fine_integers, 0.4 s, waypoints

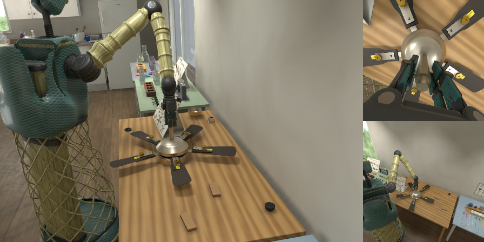R 238 -653 1000, 0 0 -100, -62 -78 0, 34. Base. Camera -1208 -1509 1708, 81 44 -39, 46 -89 -4
23807,-65297,99963,-29622,10316,3,3369,0,0,0

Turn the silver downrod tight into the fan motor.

23843,-65326,100021,-31304,-2443,11,3372,58,2,9
